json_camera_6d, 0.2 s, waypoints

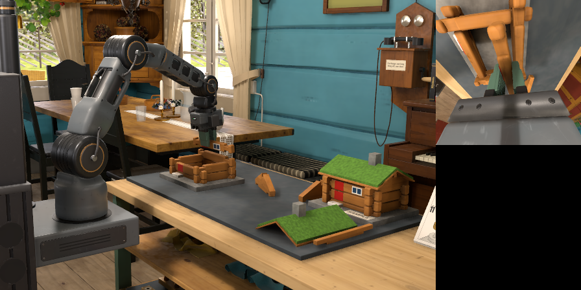R -32 -11 1900, 7 97 24, 77 -21 61, 17. Base. Camera 487, 0 -98 -19
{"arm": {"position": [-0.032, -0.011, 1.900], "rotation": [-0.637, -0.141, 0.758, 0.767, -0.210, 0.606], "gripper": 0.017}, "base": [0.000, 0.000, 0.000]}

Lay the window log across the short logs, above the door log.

{"arm": {"position": [-0.081, -0.003, 1.883], "rotation": [-0.601, -0.150, 0.785, 0.799, -0.143, 0.584], "gripper": 0.000}, "base": [0.000, 0.000, 0.000]}
